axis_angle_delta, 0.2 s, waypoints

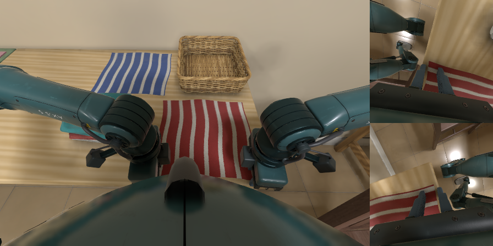R 264 -166 18, 4 -8 -100, -99 12 -5, 29. L 271 70 19, 5 -5 -100, 100 4 4, 28. Base. Head 0 52. Camera 104 0 424, 62 0 -79, 0 -100 0

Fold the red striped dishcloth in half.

right position: 0.0 0.0 -0.3
left position: 0.0 0.0 -0.4
base: 0.0 0.0 0.0
head: 0.1 0.0
